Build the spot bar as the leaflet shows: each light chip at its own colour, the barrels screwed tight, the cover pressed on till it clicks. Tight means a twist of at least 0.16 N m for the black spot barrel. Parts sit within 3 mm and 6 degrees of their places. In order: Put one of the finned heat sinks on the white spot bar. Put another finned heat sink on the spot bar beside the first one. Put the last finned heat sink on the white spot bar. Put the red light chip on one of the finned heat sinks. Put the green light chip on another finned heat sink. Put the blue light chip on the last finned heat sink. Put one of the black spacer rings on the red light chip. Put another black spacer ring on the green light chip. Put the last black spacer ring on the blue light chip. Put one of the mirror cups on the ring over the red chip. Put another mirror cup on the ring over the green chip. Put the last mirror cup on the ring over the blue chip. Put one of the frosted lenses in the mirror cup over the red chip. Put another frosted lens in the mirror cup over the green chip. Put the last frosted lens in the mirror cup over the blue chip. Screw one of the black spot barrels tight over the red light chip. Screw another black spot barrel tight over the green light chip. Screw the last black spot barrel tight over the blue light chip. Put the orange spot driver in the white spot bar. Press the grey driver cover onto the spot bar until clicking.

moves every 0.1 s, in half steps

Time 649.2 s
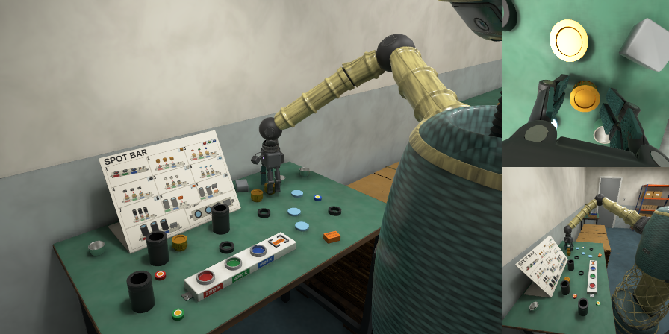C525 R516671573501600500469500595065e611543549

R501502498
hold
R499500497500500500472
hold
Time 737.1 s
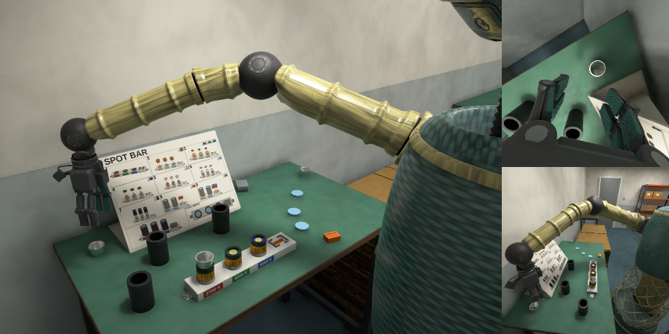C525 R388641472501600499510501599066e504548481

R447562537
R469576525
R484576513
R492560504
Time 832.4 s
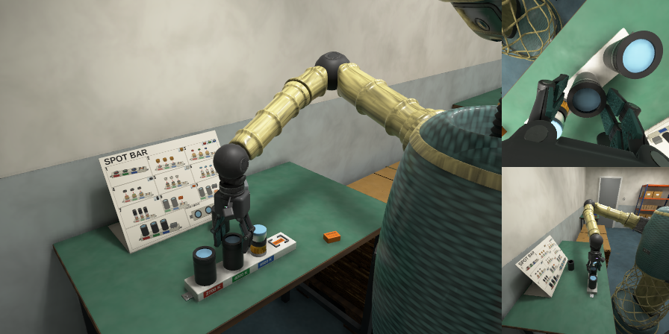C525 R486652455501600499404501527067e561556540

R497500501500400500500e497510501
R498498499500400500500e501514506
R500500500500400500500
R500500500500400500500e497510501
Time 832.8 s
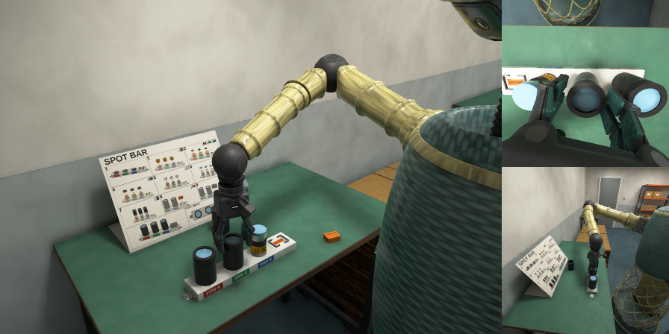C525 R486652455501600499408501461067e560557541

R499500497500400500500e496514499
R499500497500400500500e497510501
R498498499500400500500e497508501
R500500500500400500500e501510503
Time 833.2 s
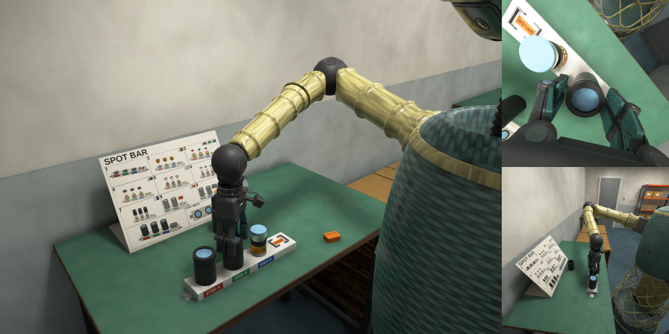C525 R485652454501600500471501404067e560560541

R500500500501404498500
R500500500500418500500e498506499
R499500497500438500487
R501500498500468500500
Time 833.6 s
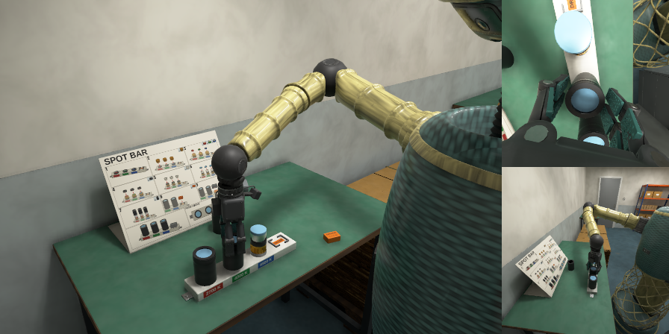C525 R486652454501600501525501403059e560561541

hold
hold
R500500500500512500500e502508504
R500500500500538500500
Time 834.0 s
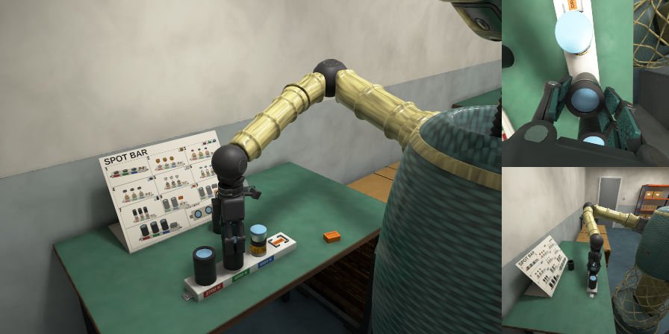C525 R486652454501600501519501402056e560561541

R500500500500566500500e500498500
R500500500500586500500
R500500500500596500500e501492498
R500500500500600500500
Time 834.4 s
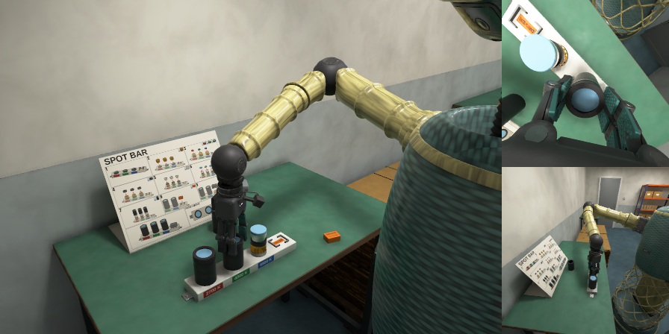C525 R486652454502600500455501411056e560560541

R500500500500602500500e503492499
R502500501502602501500e501494498
R502500501502600501500
R502500501500600500500e503490499
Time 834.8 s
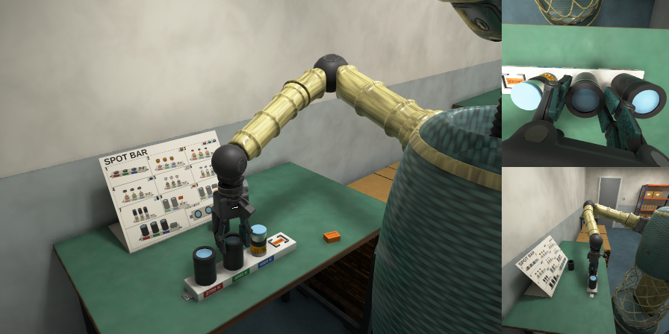C525 R486652454501600499405501468056e560557541

R502500501500600500500e503494499
R502500501500602500500e503492499
R503500499500600500500
R503500499500600500500e501488496
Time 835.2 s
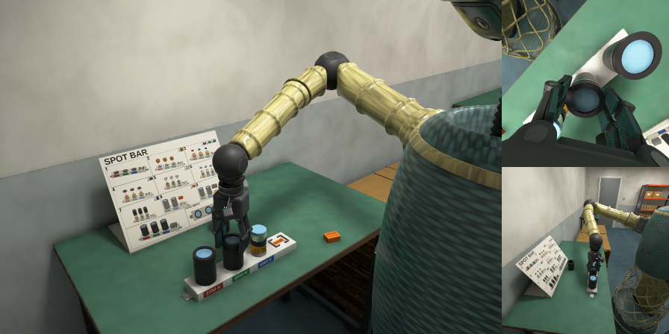C525 R486652454500600498410501544056e560555540

R503500499500600500500e503494499
R503500499500600500500
R503500499501600498500e496482492
R503500499501600498500e498488496
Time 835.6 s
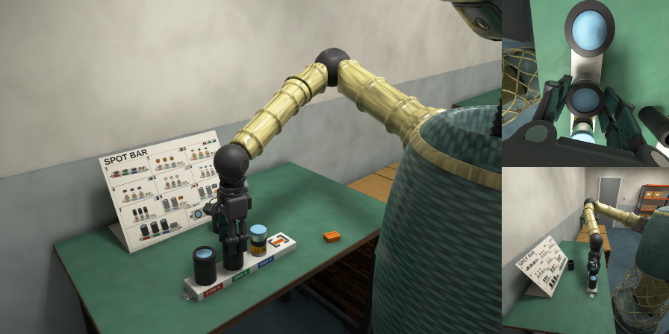C525 R486652454499600499466501594056e560553539

R503500499500600500500e497490493
R503500499500600500500e497486493
R503500499500600500500e497486493
R501500498500600500500e496486492
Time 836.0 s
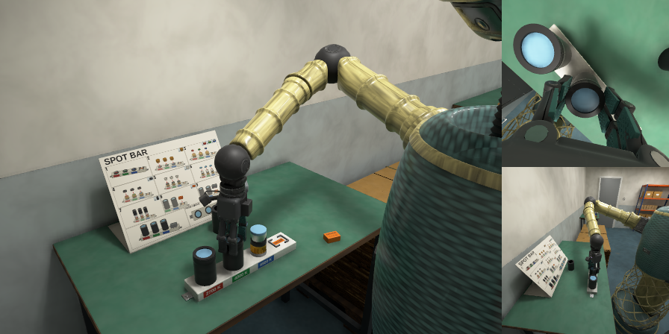C525 R486652454498600500540501591056e560550538

R501500498500602500500
R501500498500602500500e494484491
R501500498500600500500
R501500498500600500500e494490494
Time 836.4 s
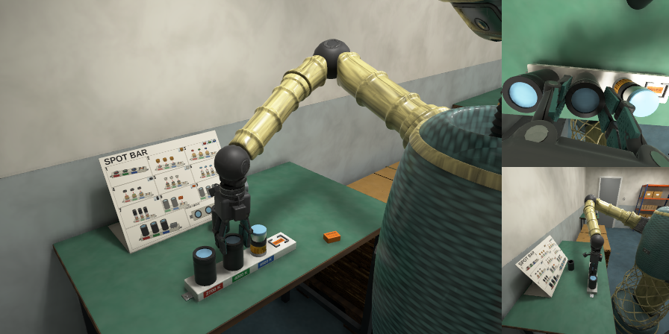C525 R486652454499600501593501537056e559546536

R501500498500600500500
R500500500499598502500e497486493
R500500500499586502500
R500500500500570500500e496488492
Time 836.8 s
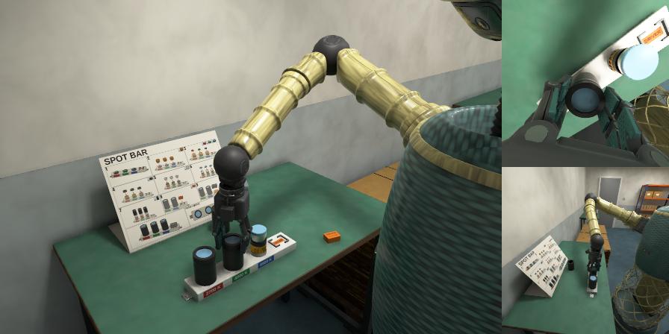C525 R486652454499600501595501469056e558543535

R500500500500540500500
hold
R500500500500502500500
hold
hold
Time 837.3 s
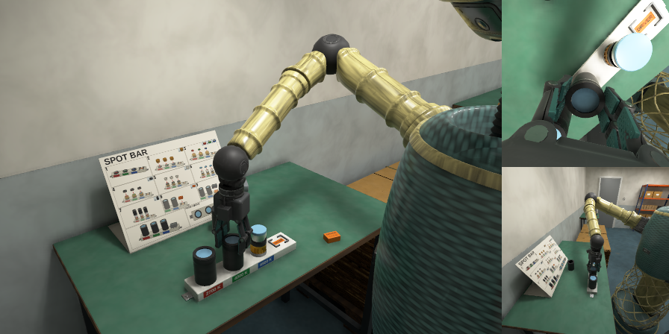C525 R486652454500600501591501458056e557542534

R500500500500500500511
hold
hold
hold
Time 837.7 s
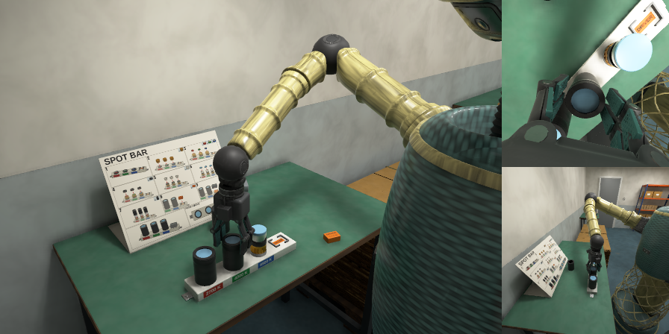C525 R486652454500600501591501458067e557542534

R501498498500494500500
R501498498500470500500e502506504
R500500500500442500500
R500500500500420500500e504516508
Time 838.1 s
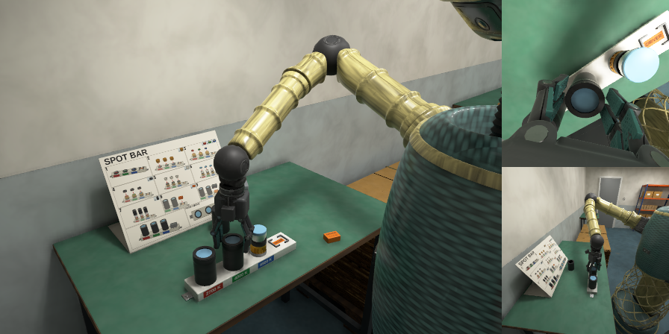C525 R486652455499600501599501487067e558543535

R501500498500406500500e505522511
R501500498501400498500e503518509
R500500500500400500500
R498500499500400500500e504514508
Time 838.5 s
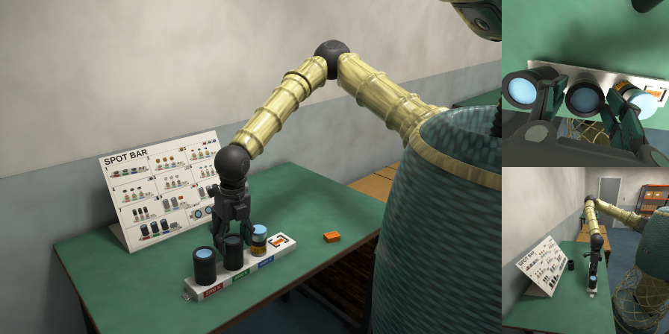C525 R486652454499600500580501559067e559547537

R501500498500400500500e503518507
R500500500500400500500e504518508
R500500500500400500500e504516508
R500500500500400500500e503514507
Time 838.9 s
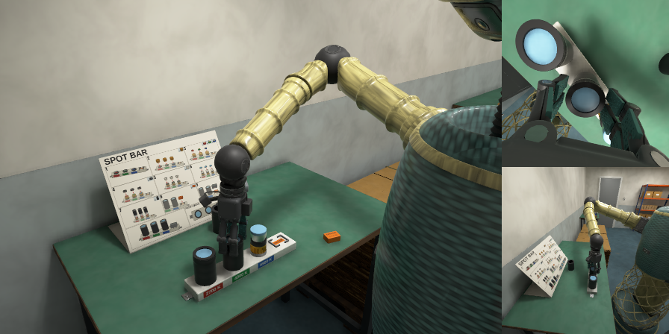C525 R486652454499600499517501599067e560550539

R500500500500398500500e503516507
R500500500500400500500e501514503
R500500500500402500500e501512503
R500498500502400501500e499512502
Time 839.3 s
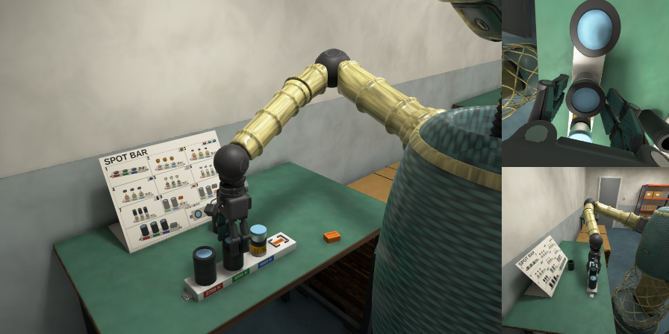C525 R486652455500600498443501582067e561553540

R500498500502400501500e501514506
R500500500500400500500
R500502500501400498500e498514503
R499500497501400498500
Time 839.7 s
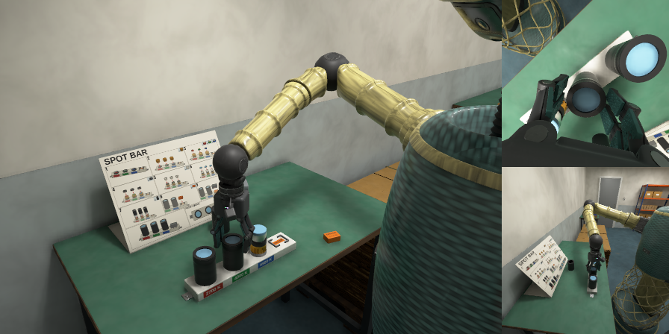C525 R486652455501600499402501519067e561556541

R498500499500400500500e497510501
R498498499500400500500e501512506
R500500500500400500500
R500500500500400500500e499508502
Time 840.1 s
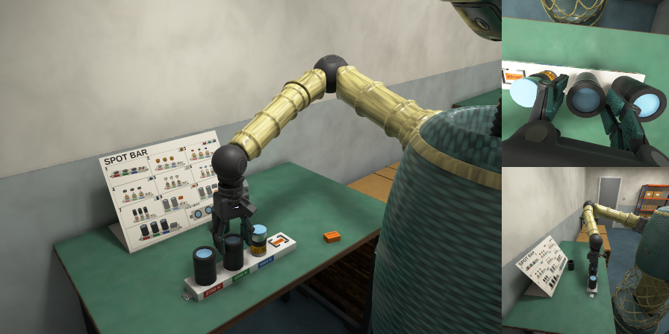C525 R486652455501600499416501445067e560558541

R498500499500400500500e497512501
R499500497500402500500e499510502
R501498498500400500500e501510503
R500500500500400500500
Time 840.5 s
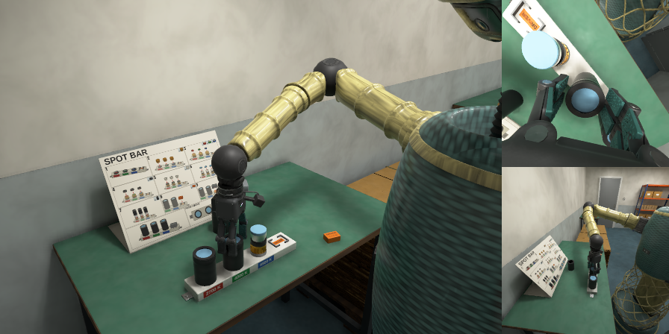C525 R486652455501600500478501402067e560560541

R500500500500410500500e497506498
R499500497501422498481
R500500500500452500500e498506499
R500500500500480500500
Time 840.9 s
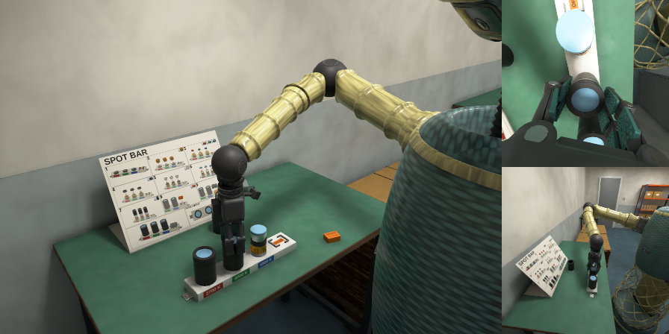C525 R486652454501600501526501403056e560561541

hold
R500500500500502500500
R500500500500522500491
R500500500500552500500e500498500
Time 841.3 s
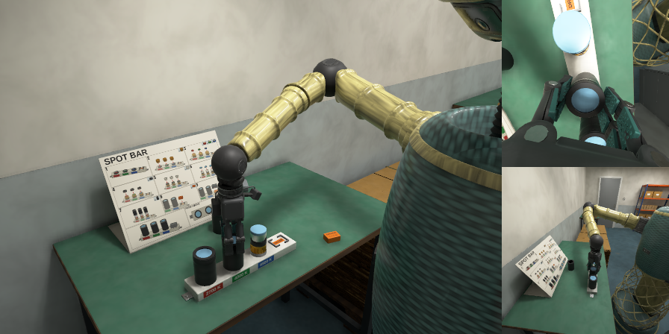C525 R485652454501600501514501401055e560561541

R500500500500576500500
R500500500500590500500e499494497
R500500500500598500500e501496498
R500500500502600501500e502498501
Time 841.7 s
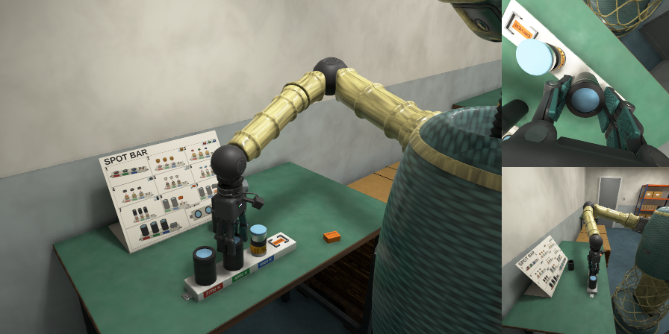C525 R485652454502600500447501415055e560560541

R502500501502600501500
R502500501502600501500e503488499
R502500501502600501500
R502500501500600500500e501490496
